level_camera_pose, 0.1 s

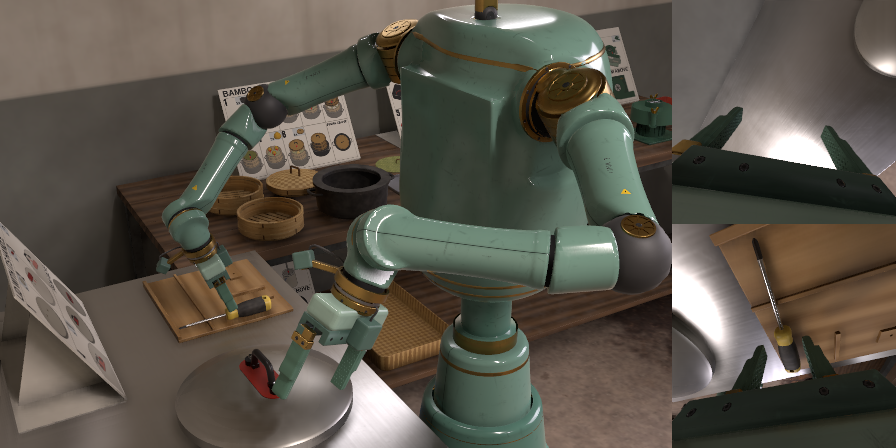R -260 856 1528, 30 94 13, -39 0 92, 50. L -50 614 874, -45 88 -14, 58 41 71, 110. Base. Camera 913, -1 41 91, 100 3 0
R435714632530594513461500592050 L488653468455588486558541571110 B500500500

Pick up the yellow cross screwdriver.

R436717633530594514461499592050
